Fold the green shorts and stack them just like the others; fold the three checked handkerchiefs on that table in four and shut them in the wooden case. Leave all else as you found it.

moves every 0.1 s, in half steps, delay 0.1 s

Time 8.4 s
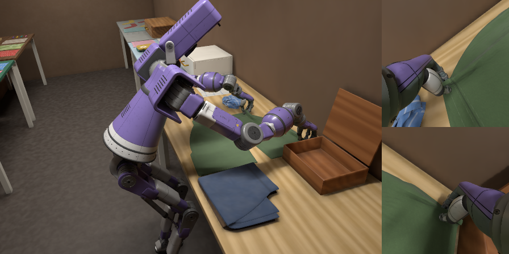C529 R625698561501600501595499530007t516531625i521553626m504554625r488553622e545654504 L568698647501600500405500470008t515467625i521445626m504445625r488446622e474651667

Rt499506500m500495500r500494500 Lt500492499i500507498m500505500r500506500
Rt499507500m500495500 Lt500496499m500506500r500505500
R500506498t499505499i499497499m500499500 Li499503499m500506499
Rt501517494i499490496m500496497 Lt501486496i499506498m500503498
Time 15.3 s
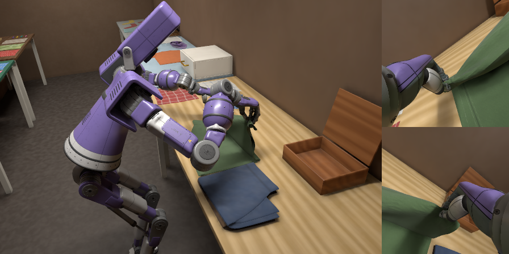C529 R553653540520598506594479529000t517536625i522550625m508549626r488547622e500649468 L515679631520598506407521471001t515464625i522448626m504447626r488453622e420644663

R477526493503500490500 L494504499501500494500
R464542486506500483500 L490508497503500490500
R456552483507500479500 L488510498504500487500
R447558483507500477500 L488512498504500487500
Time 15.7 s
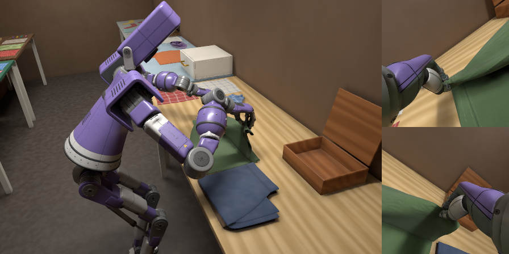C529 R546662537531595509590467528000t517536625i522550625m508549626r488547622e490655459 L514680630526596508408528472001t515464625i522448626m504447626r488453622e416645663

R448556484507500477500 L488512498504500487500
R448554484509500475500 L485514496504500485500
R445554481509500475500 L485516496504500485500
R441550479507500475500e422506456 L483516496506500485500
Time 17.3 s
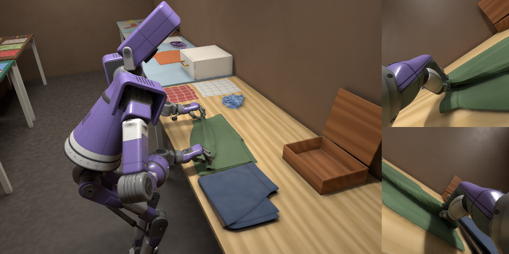C529 R504694524565573521570432522000t517536625i522550625m508549626r488547622e443655436 L502694627559579518424561477001t514463625i522448626m504446626r488453622e397652657

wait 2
R498498498t502534484m497490494 L498500500i497520490
R494498497t501523490i498489495m497497497r499506501 L494498499t503476490i498511495m500504497r499494500
R489498495500500498500t499502498i499509501m498511500r499515501 L490496497t501498498i499493500m500491499r499484501
R487496496499500496500t498487499i500519500m499520501r499523500 L487496496t501514500i499481499m500487499r499477500
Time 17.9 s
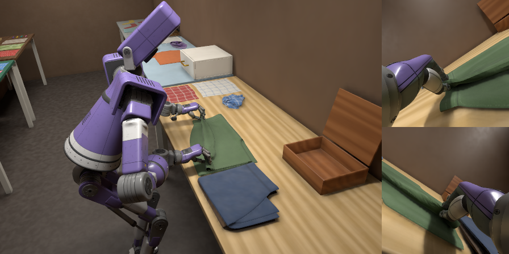C529 R503693523565573521570432522000t517537624i522553626m505551625r487553623e443655436 L501694626558579518424561477003t514463624i521446626m504443626r487447622e396652657

R487496496t498482500i499519500m499524501r500516499 L485496496t501518500i500480500m500487499r500482500
R487496496502500498500i499517499m499515500r501508499 L483496496t501518500i500484499m500488500r501490499
R487496496t500493500i499507499m500506499r501505499 L485496494t500507500i500494500m500493500r501495499
R485496496500500498500t500499500 L485496494t500501500i500500499m500497500
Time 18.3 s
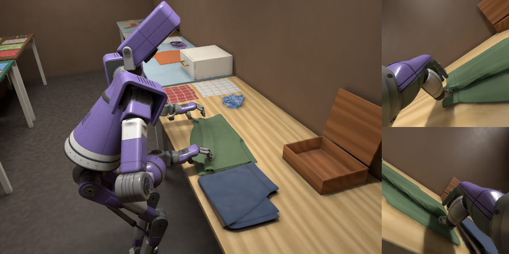C529 R500692522567572521568430521038t515521624i521573625m504573626r487569622e441653435 L498693625559579518425561477039t515480624i521426625m504428625r487428622e394650658

R485496496499500496500 L485496496i500502500r500499500
R485496496 L485496496i500501500
R485496496502500498500r500501500 L485494496t500499500
R485496496 L487494496
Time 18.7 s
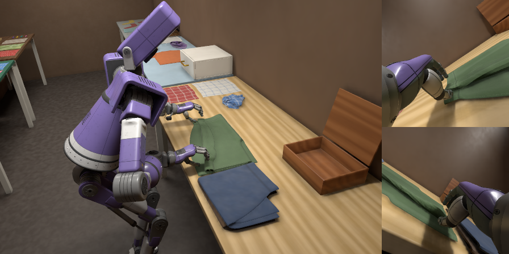C529 R497691521568570522567429521037t515521624i521573625m504573625r487572621e440652434 L495692624559579518424561477037t515479624i521428625m504427625r487427622e393648658

R487498496 L489496495
R492496497 L492498497e500494502
Le502494504
hold
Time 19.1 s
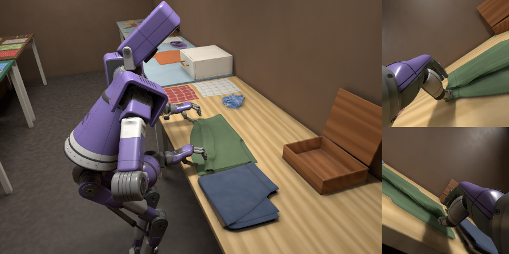C529 R495690521568570522567428521037t515521624i521573625m504573625r487573621e439651433 L493691624559579518425561477036t515479624i521428625m504427625r487427622e392647659

hold
hold
R519498508500496500500t500494500i500506500m500506500r500507500 L508494499500506502500t500506500i500494500m500494500r500494500
R538494517498492502500t500488500i500512500m500512500r500512500 L516486496499512504500t500512500i500488500m500489500r500488500
R560490525499488504500t500483500i500516500m500516500r500515501 L528480494499520508500t500516500i500484500m500484500r500486500
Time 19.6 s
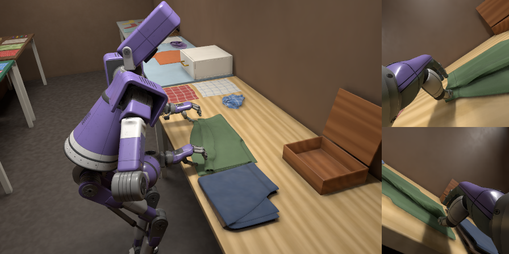C529 R498690522568570523566429522043t515518624i521576625m504576625r487577621e442652434 L494690624558580516423560479042t515481624i521424625m504424625r487424622e393645660

R574488531499484506500t500482500i500517500m500518500r500517500e561498504 L535478493499526510500t500518500i500483500m500483500r500483500
R575488535497480508500t500484501i500518500m500518500r500517500 L539482493497528510500t500517500i500485500m500482500r500482500
R569488534495478509500t500483499i500514500m500517500r500515500 L539488493498530512500t500516499i500484499m500483500r500484500
R550492526491476509500r500509500 L530492494500530512500t500512499i500489499m500488500
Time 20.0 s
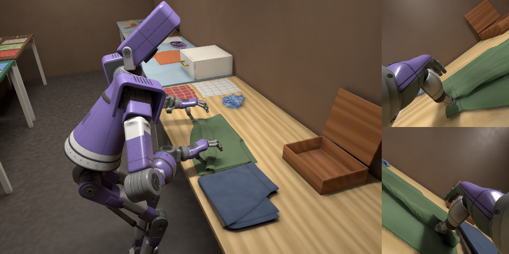C529 R513688529560574530566433533088t515496625i521599625m504598626r487598622e455651435 L502686621554584504416554494085t515503625i521403626m504402625r487402622e398640664

R535494520489472509500t500492498i500505499r500506500 L522496495504528512500i500494499r500493500
R530496516489472511500 L522498495504528512500
R528496517489472511500t500498499 L522500497502528514500
R529496521489472509500 L522500497504528514500
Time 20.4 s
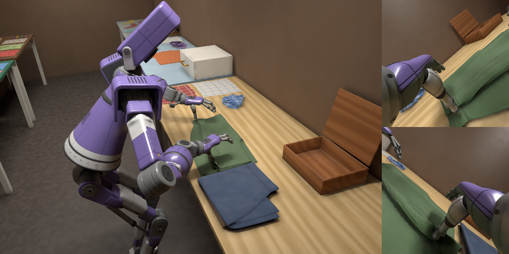C529 R520687534547581534563441551096t515485622i521605624m504606625r487606622e465643434 L507686620545589495412546514096t515512623i521394624m504394625r487393622e403635666

R529496521489472509500 L522498497504528512500
R525496519489472511500t500502501 L522498495504528512500
R523494519487472512500 L522498495504528514500
R521496520487472512500t500502501 L520500495504528514500
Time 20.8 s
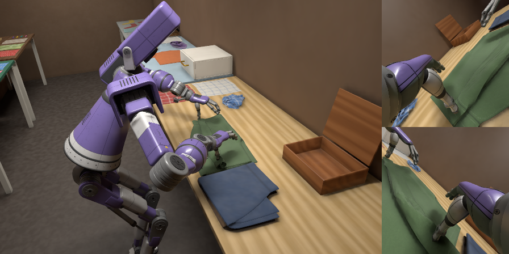C529 R526687538533587536554452569096t515486622i521605624m504606625r487606622e476637436 L511686619535593490414536535096t515512623i521394624m504394625r487393622e412629668

R518496518489472511500 L520498495504528512500
R514494514489472511500 L515498494504528512500e549466502
R510494513489472511500 L511498493504528514500e546478498
R505498509487472508500 L509498493504528512500e536494495
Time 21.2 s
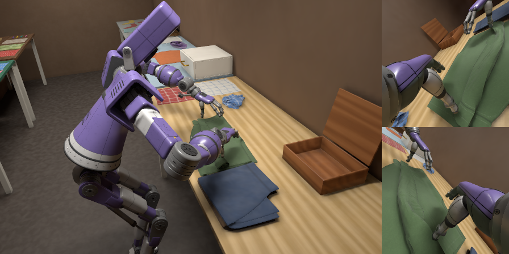C529 R529686542518593533541462583096t515487623i521605624m504606625r487606622e486628439 L515686618524596487420527553096t515512623i521394624m504394625r487393622e422623669

R501498510486472504500 L505500491505528509500e531502494
R499502508486472502500 L503502492507526507500e528502494
R497504506484470502500 L503504492509526505500
R497506508484470502500e530490526 L505506491509526505500
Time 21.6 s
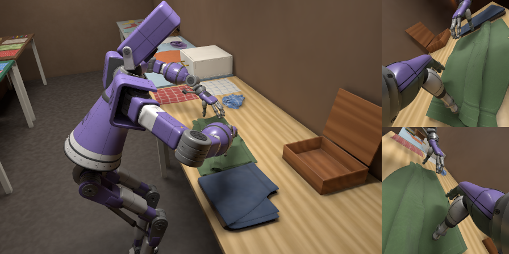C529 R529686543509596526524473593096t515487623i521605624m504606625r487606622e494623444 L515686616514598487431519570096t515512623i521394624m504394625r487393622e429623667

R497508508486470502500e528494527 L505510493507524507500
R497510508486472502500 L503512496507524507500
R497512508486472500500 L503512494509524505500
R497514508486470500500 L503514494509524505500
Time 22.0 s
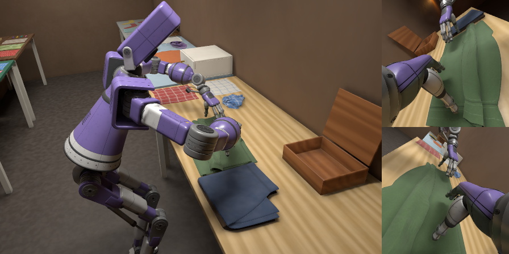C529 R528689545503599516502484599096t515487623i521605624m504606625r487606622e499622450 L516689615508599491445512583096t515512623i521394624m504394625r487393622e435625665

R497514506486470502500 L503514494509526507500
R497516506484472502500 L501516496509526507500
R497516504486474500500 L501516496509524505500
R497514504488478500500 L501514496507518505500
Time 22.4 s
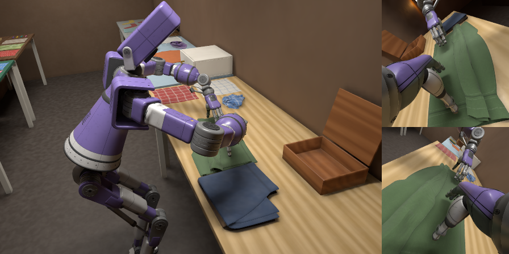C529 R527692546500600505480495598096t515487623i521605624m504606625r487606622e505624457 L516692614502600497462504592096t515512623i521394624m504394625r487393622e443627662

R496510502492484501500 L499510496504514503500
R498504500496492501500
R500502500 L500502500
hold
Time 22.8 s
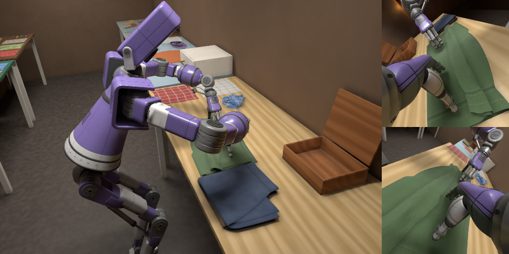C529 R527694546500600501470499595096t515487623i521605624m504606625r487606622e506625460 L516694613500600500470500595096t515512623i521394624m504394625r487393622e445628661

hold
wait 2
R498506500 L498506500
R492512499 L494514499
R483516494 L487516496
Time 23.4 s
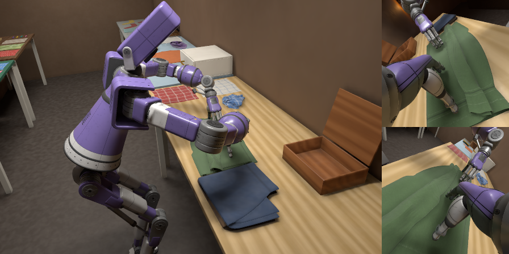C529 R526695546500600501470499596096t515487623i521605624m504606625r487606622e506625460 L516695613500600500470500595096t515512623i521394624m504394625r487393622e445628661

R475514491e495496491 L481514494
R468508490 L475508493
R468502490 L473502491e483488510
R466502490 L470502490e483488510
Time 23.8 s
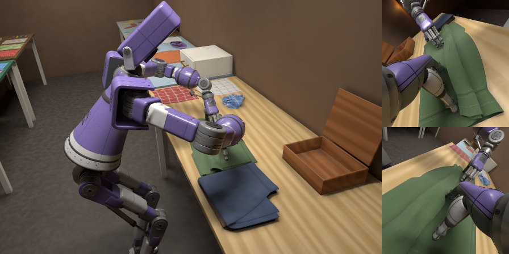C529 R520697544500600501470499596096t515487623i521605624m504606625r487606622e504624457 L511697612500600500470500595096t515512623i521394624m504394625r487393622e441628662

R466500490 L470500490e483496508
R468500488 L470500490
R468500488 L468500490
R468500490 L468500490
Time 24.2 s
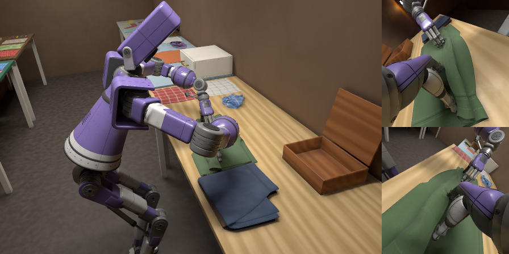C529 R513697541500600501471499596096t515487623i521605624m504606625r487606622e501624453 L504697610500600500470500595096t515512623i521394624m504394625r487393622e437627664

R466500490 L468500490
R466502490 L468502490
R468500490 L468500490
R475500491 L475500493
